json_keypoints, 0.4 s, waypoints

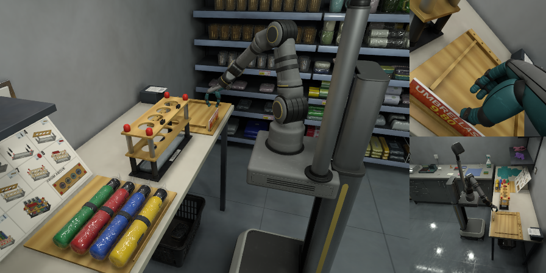R 421 -238 970, 0 1 -100, 100 -3 0, 25, tips 12 20 105, 18 58 105, 3 58 105. Base. Camera 75 965 1524, 27 -82 -51, -95 -30 -2
{"arm": {"points": [420.5, -238.9, 1090.1, 398.0, -237.2, 970.1, 443.3, -238.7, 970.1], "thumb": [12.4, 20.5, 104.7], "index": [17.6, 58.3, 105.4], "middle": [3.1, 58.4, 105.4]}, "base": [0.0, 0.0, 0.000]}

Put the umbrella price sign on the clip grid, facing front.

{"arm": {"points": [417.4, -239.4, 1025.0, 395.1, -239.1, 905.0, 440.2, -239.8, 905.1], "thumb": [12.9, 20.7, 105.0], "index": [17.6, 58.5, 105.8]}}
